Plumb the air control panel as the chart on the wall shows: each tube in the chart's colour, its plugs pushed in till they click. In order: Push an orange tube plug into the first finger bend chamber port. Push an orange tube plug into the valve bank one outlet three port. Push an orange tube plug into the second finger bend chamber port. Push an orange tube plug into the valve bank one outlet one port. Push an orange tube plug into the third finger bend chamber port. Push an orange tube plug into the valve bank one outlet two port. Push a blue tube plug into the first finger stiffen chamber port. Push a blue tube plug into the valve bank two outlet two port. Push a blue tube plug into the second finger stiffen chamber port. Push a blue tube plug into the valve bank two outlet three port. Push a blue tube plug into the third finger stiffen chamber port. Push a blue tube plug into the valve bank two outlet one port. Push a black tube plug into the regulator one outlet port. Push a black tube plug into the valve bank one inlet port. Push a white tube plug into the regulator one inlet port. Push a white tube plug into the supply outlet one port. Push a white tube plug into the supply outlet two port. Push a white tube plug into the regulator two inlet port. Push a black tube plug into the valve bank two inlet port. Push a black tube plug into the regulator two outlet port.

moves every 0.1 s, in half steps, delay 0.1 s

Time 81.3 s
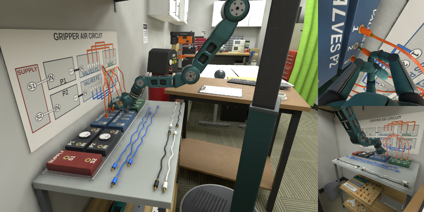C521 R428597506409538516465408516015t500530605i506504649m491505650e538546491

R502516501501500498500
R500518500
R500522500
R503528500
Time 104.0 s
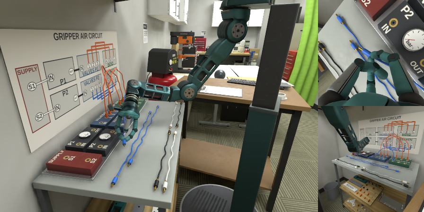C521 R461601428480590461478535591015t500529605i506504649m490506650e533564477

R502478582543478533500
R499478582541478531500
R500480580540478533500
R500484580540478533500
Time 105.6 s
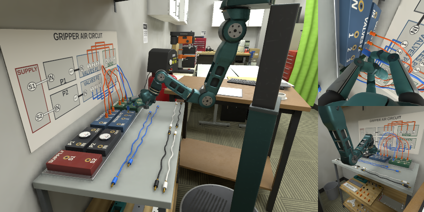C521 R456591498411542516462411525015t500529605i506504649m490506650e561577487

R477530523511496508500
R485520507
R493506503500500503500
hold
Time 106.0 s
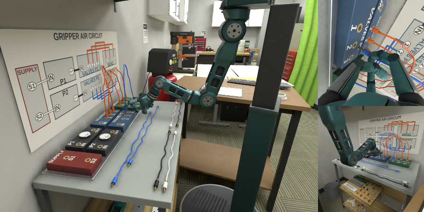C521 R452595503408535516467407517015t500529605i506504649m490506650e563578488

hold
hold
hold
hold
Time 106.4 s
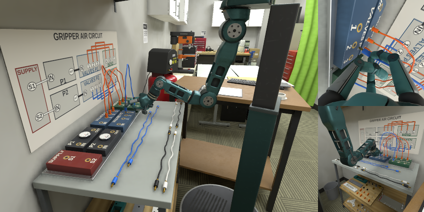C521 R453595503408535516468407517015t500529605i506504649m490506650e563578488

hold
R500506497500500493500
R501512496499500487500
R501512496
R500512497
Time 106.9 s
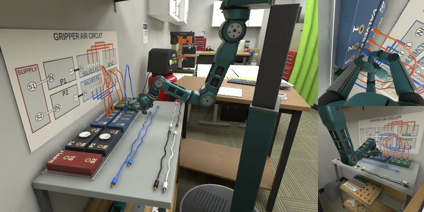C521 R453597502409539516463409517015t500529605i506504649m490506650e561577488

R500516500
R502518501
R502520501
R503528500
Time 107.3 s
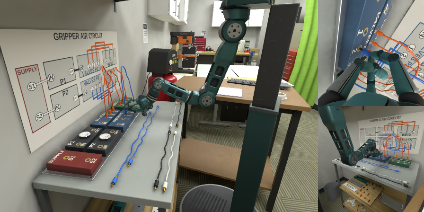C521 R452599502410540516463409517015t500529605i506504649m490506650e562577488

R500532500500500497500
R501534498
R503538500
R502534501
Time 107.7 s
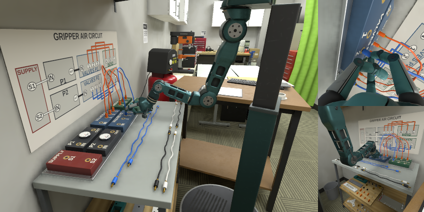C521 R452602502409538516464408517016t500529605i507504649m490506650e562577488

R502534501
R500530500
R500512500
R500494500
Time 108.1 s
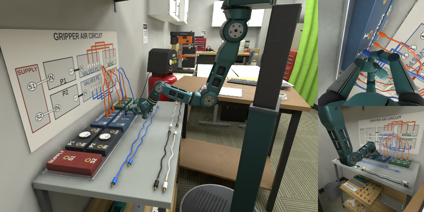C521 R453602502409538516465408517016t500529605i507504649m490506650e562577488

R500492500
hold
hold
hold
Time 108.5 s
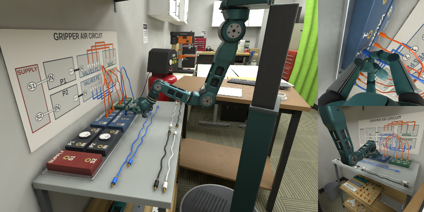C521 R453602502410541516462409517015t500529605i506504649m490506650e562577488

hold
Rt500501501i504502499m494503499
Ri509505499m491505498
Rt500500499
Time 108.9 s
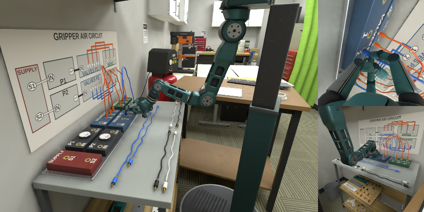C521 R452602502410541516462409518017t500529606i507504648m488507649e562577488

Ri512507502m492505501
Ri505503504m499501503
Ri501501504m503498503
Rt500500501i498499503m504498503
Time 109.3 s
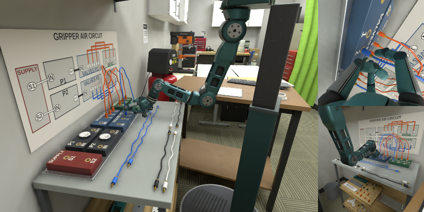C521 R453601502410541516462409518032t500529604i518510650m481511650e562577488

hold
Rt500500502
hold
hold
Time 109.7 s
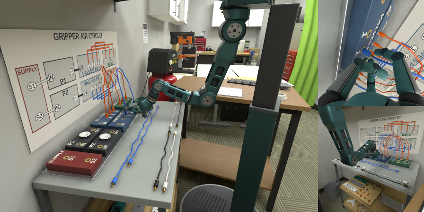C521 R453601502410541516462409518028t500529606i516509652m484509652e562577488

R523494499505496496500
R546488500509492491500
R556490510518486481500
R552498524529480472500m501500500
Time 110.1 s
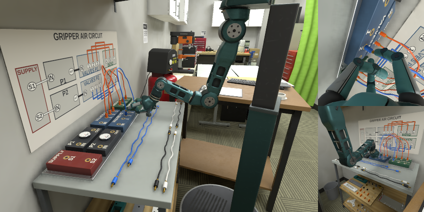C521 R460600502412546514455411509027t500529606i516509652m484509652e565578488

R542504534535476468500
R534506538534474465500
R531504543534474465500
R530502548534474465500
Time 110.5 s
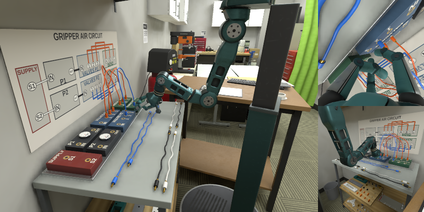C521 R468601509421560512439423482027t500529607i516509652m485509652e564578488

R532502549534474465500
R530500548534472465500
R528500547533474467500
R527500546534476465500
